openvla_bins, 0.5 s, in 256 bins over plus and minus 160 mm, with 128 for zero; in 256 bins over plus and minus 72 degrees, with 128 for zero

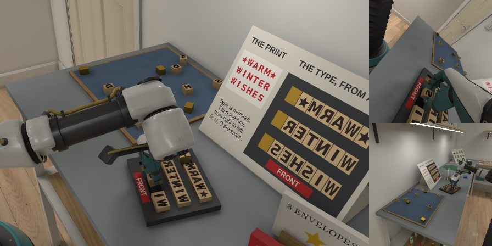R -66 109 822, 3 76 65, -32 -60 73, 17, tips 15 31 124, 23 62 125, 6 63 125, -10 43 56, -22 42 51. Base. Camera 635, 6 -80 -60

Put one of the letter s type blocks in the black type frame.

127 135 131 125 123 135 6 128 128 128 128 128 128 128 128 128 128 128 128 128 128 128 128 128 128
